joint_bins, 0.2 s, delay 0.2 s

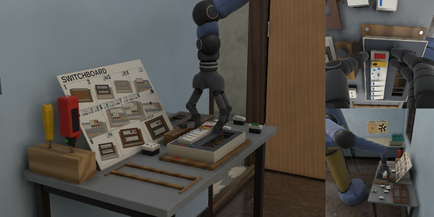R joints 84 50 -116 103 -61 -10 -35, 677 -347 71, -1 0 -100, -100 7 1, 52, tips 0 -38 177, 15 36 178, -15 37 178. Torso joints 814. Camera 136 995 467, 46 -86 -23, -88 -47 -2

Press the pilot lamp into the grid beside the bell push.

131 130 129 131 124 130 130 89 128 128 128 128 128 128 128 128 128 128
